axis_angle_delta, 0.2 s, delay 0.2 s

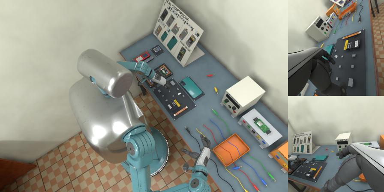R 268 -325 226, 0 82 -57, 100 0 0, 96, tips 15 -12 123, 21 106 124, 4 106 125. L 360 110 54, 3 -1 -100, -68 73 -3, 41, tips 15 -8 117, 15 -85 117, 7 -44 74. Base. Camera 98 -472 1224, 10 46 -88, 84 -52 -17

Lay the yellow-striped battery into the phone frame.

right thumb: 0.0 0.0 0.0
left position: 0.7 -5.7 -0.3; rotation: 0.02 0.01 -1.00 18.0; gripper: 4.1; thumb: 0.0 0.0 0.0; index: 0.0 0.0 0.0; middle: 0.0 0.0 0.0
base: 0.0 0.0 0.0
